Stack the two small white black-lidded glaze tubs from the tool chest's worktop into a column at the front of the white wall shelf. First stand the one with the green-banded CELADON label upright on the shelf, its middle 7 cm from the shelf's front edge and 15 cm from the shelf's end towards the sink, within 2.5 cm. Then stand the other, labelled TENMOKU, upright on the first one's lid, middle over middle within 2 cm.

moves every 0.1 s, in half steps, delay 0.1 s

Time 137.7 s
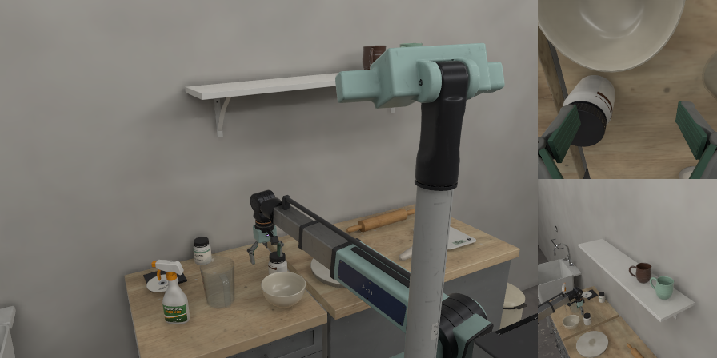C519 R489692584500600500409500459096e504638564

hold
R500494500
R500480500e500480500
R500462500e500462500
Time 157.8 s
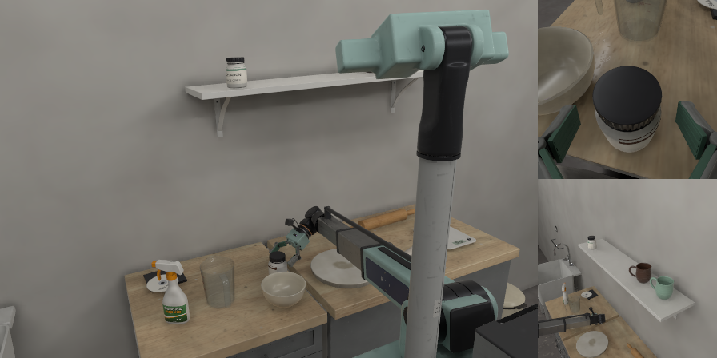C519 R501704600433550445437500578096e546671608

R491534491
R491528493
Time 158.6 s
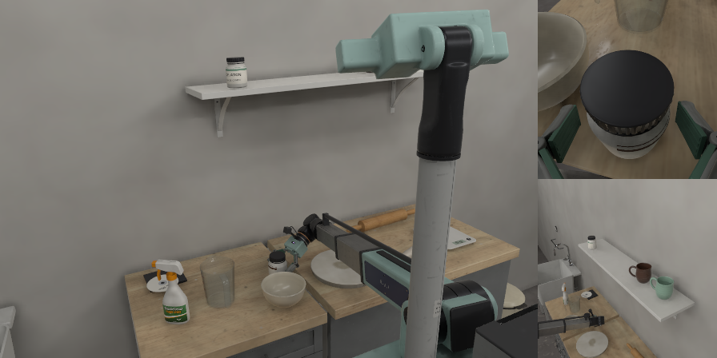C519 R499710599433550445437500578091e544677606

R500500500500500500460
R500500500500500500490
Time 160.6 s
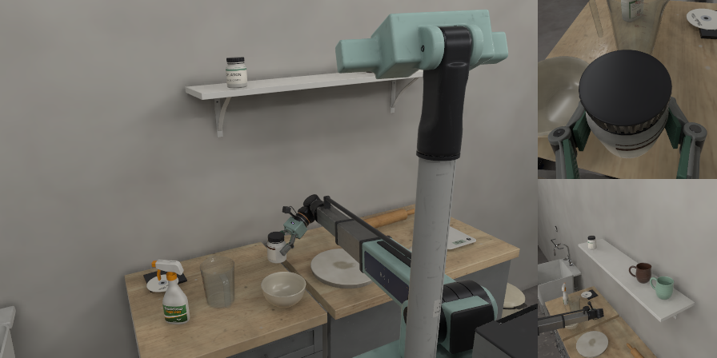C519 R499687599431550448440500580069e545659605

R495362497500514502500
R495360495498514502500
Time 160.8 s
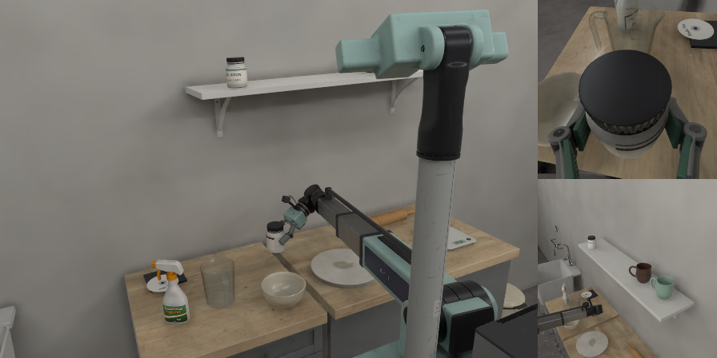C519 R499676599429551451443500582069e545649603

R497360492498514502500
R499360492498516502500
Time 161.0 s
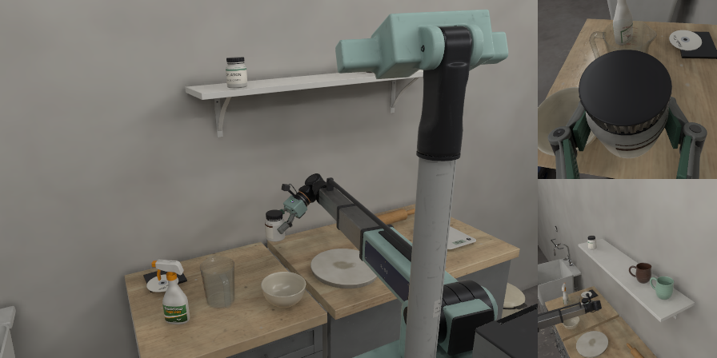C519 R498664599427550454447500585069e546639601

R499360490500516502500
R500360490500516500500
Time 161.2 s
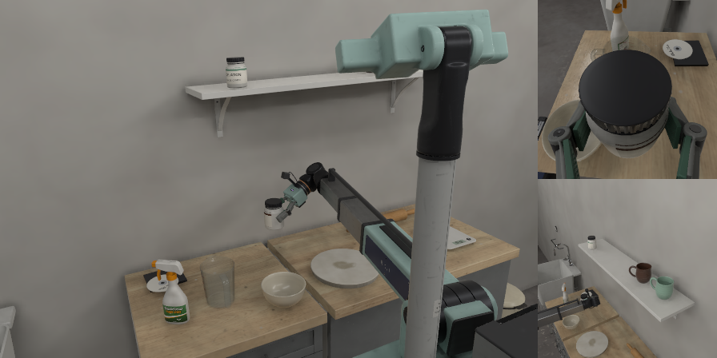C519 R498652598425550457451500587069e547628599

R498360488500516500500
R498360488498518502500
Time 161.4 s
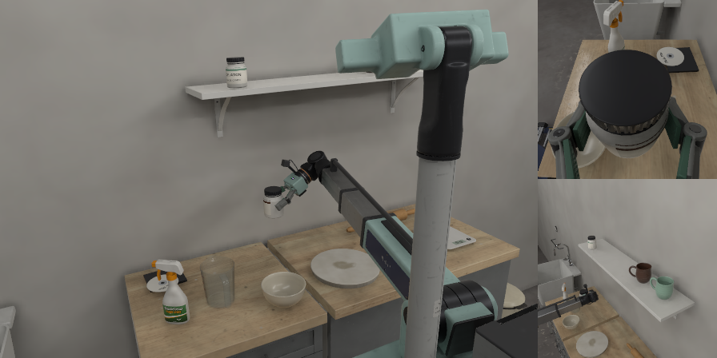C519 R498640597423550461455500589069e548618596

R500360488500518502500
R500360488500518502500
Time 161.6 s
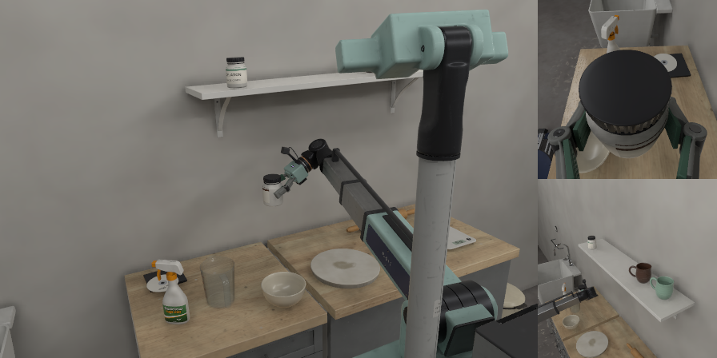C519 R498628596421550465460500592069e549607593

R500360488500516500500
R498360488498518502500
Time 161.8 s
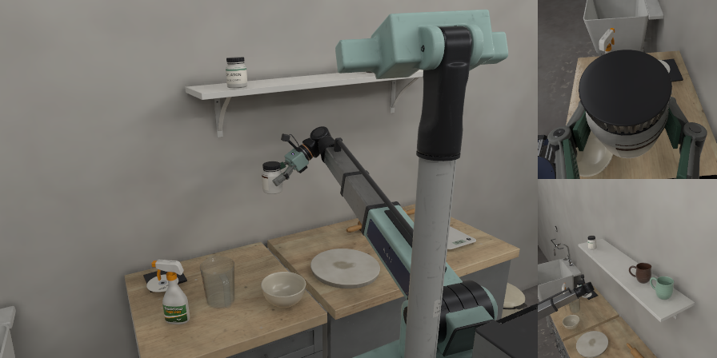C519 R498616595419550470465500594069e550597590

R498360488498518502500
R498360488500518502500
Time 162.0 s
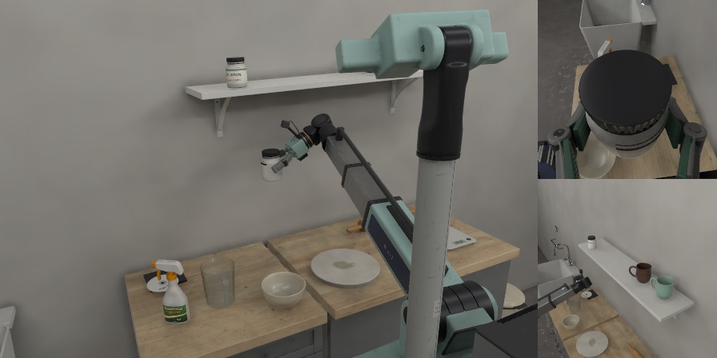C519 R498604594418550474470500595069e551587587

R498360488500518500500
R499360490500518500500
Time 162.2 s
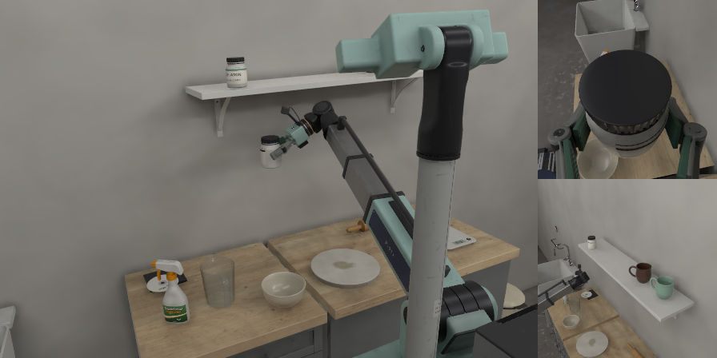C519 R498592593416550478475500597069e551576584

R497360492498518502500
R497360492500518502500
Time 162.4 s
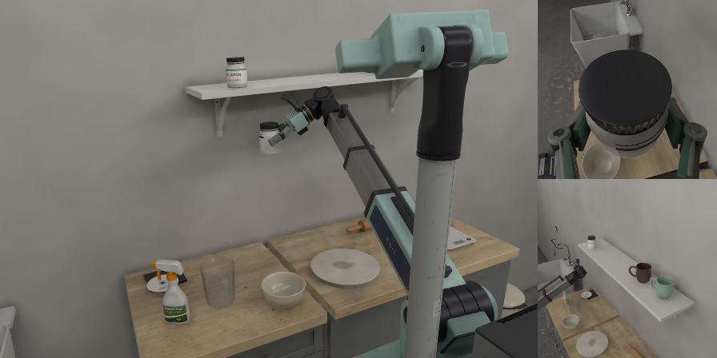C519 R498580592415551483480500598069e552565581

R495360495500518502500
R493360495500518502500
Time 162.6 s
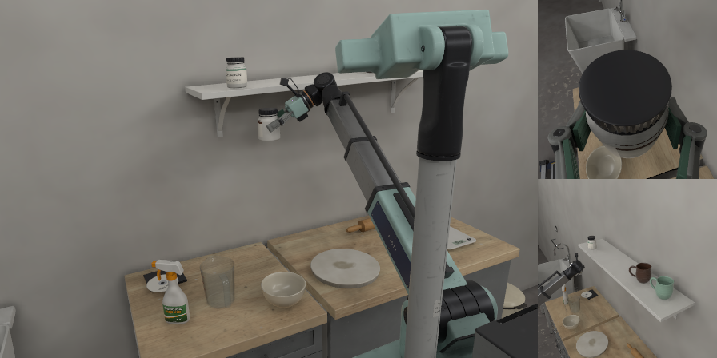C519 R497568592414550488486500599069e552555579

R492360499500518502500
R490360501500516502500
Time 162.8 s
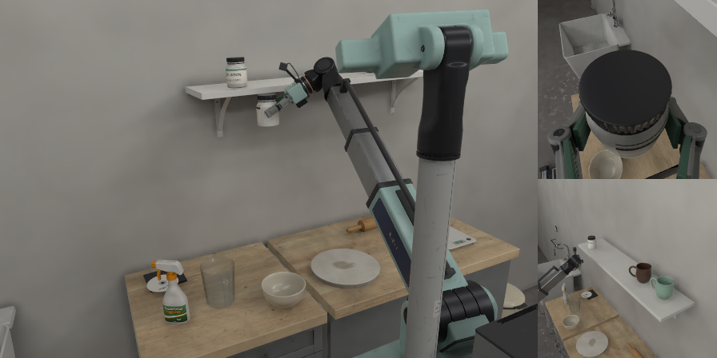C519 R497556591414550493491500600069e551544577

R488360504500516500500
R487360506500516500500
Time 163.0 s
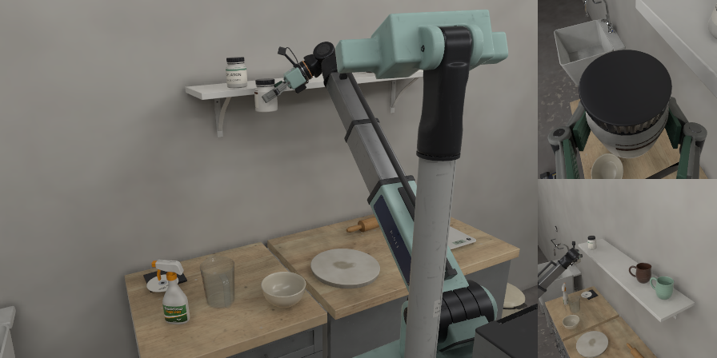C519 R496544592413550497496500600069e551533575

R484360513500518500500
R478362517500518502500
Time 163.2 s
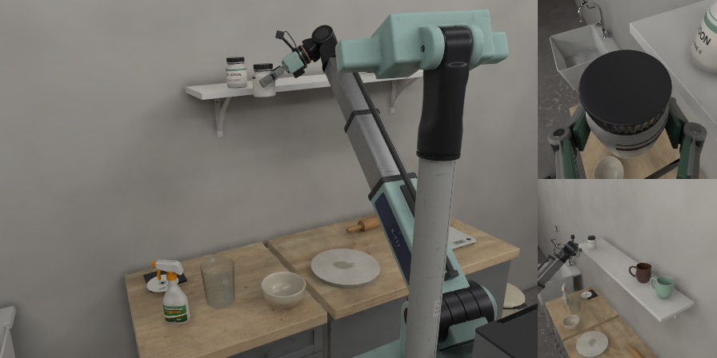C519 R495532592414550501501500600069e550522574

R474364526500518502500
R469370535500516502500
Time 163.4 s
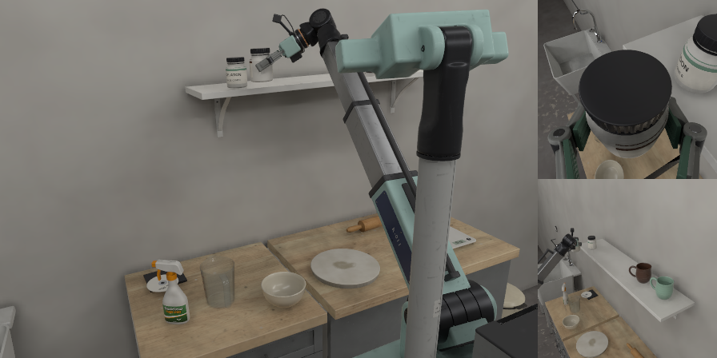C519 R493520594414550506507500600069e548511573

R461376550500516500500
R451388564500514500500
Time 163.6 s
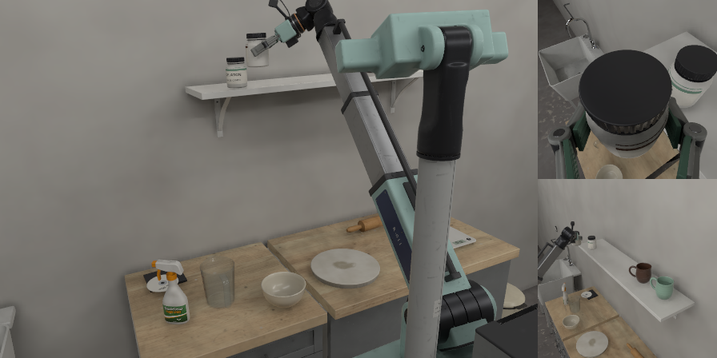C519 R490509597414550510512500599069e545501574

R443412579500514500500
R438438588500514502500
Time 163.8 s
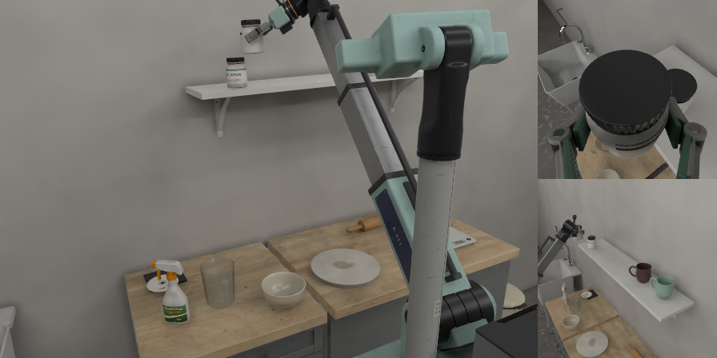C519 R485499603415550514516500599069e541491577

R441472590500512502500
R446500583500512502500
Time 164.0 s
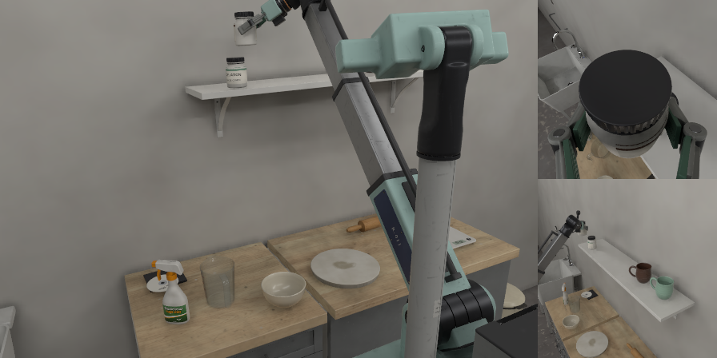C519 R480494610415550517520500598069e536484583

R456522569500510500500
R468532555500508500500
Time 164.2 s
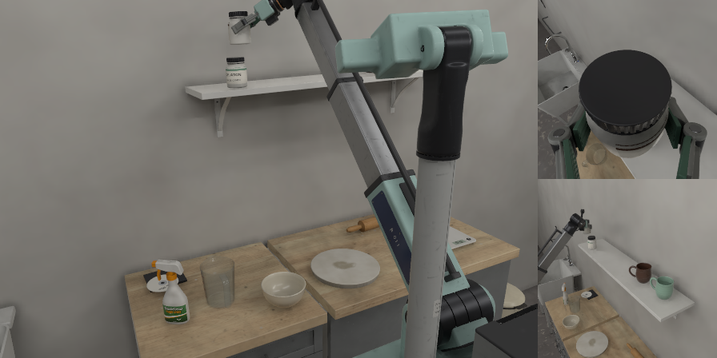C519 R475495618416550520523500597069e531483589

R477534538500506500500
R486534526
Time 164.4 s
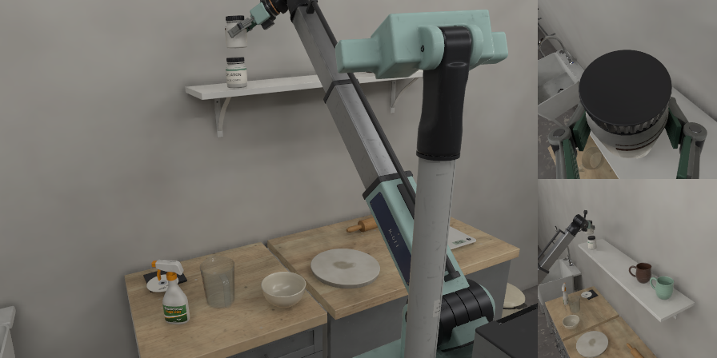C519 R472498622416550521525500597069e528486592

R492532515
R499526506
